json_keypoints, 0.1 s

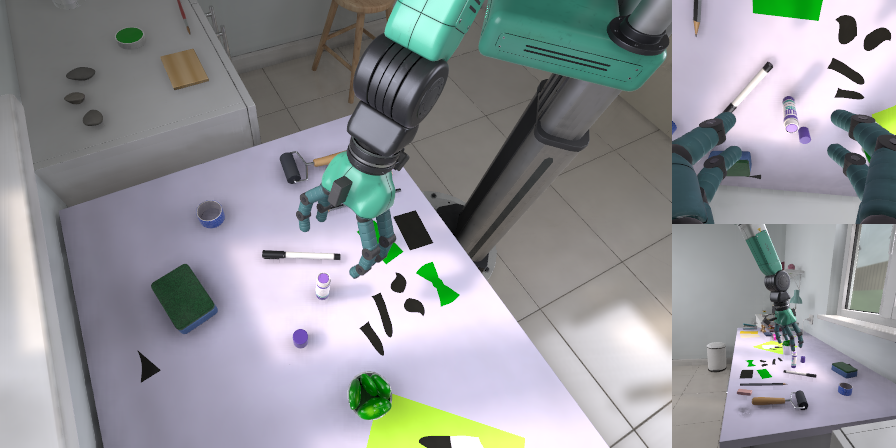R 282 567 125, 11 28 -95, -89 45 3, 87, tips 18 -52 147, 18 51 147, -18 51 147, -18 -51 147. Camera 232 829 625, 11 -50 -86, -95 -31 6
{"arm": {"points": [269.3, 533.0, 239.3, 330.1, 542.7, 123.2, 234.7, 591.2, 126.7], "thumb": [18.4, -51.9, 146.9], "index": [18.4, 51.2, 146.6], "middle": [-18.4, 51.2, 146.6], "ring": [-18.4, -51.3, 146.6]}}

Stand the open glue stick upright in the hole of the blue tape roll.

{"arm": {"points": [272.8, 556.5, 217.1, 337.0, 574.2, 103.7, 237.2, 614.3, 104.4], "thumb": [18.4, -52.4, 146.5], "index": [18.4, 51.6, 146.6], "middle": [-18.4, 51.6, 146.6], "ring": [-18.4, -51.6, 146.6]}}
